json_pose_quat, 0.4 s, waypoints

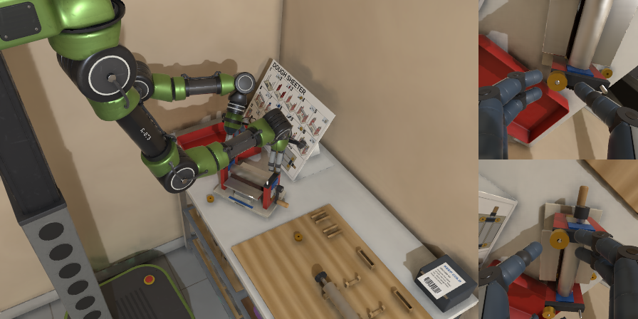R 608 -154 172, 0 0 -100, -80 -60 0, 38, tips 0 -28 146, 12 27 146, -12 27 146. L 531 4 169, 0 0 -100, -85 -53 0, 37, tips 0 28 145, 12 -27 146, -12 -27 146. Base. Camera -94 -996 1223, 39 61 -69, 84 -55 0
{"right": {"position": [0.608, -0.154, 0.172], "rotation": [0.001, -0.896, 0.445, 0.001], "gripper": 0.038, "thumb": [0.000, -0.028, 0.146], "index": [0.012, 0.027, 0.146], "middle": [-0.012, 0.027, 0.146]}, "left": {"position": [0.531, 0.004, 0.169], "rotation": [0.000, 0.875, -0.484, -0.001], "gripper": 0.037, "thumb": [0.000, 0.028, 0.145], "index": [0.012, -0.027, 0.146], "middle": [-0.012, -0.027, 0.146]}, "base": [0.000, 0.000, 0.000]}

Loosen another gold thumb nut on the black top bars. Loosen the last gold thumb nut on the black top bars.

{"right": {"position": [0.607, -0.154, 0.150], "rotation": [0.001, -0.877, 0.480, 0.002], "index": [0.012, 0.026, 0.146]}, "left": {"position": [0.531, 0.004, 0.149], "rotation": [0.001, 0.832, -0.555, -0.001], "middle": [-0.012, -0.028, 0.146]}, "base": [0.000, 0.000, -0.001]}
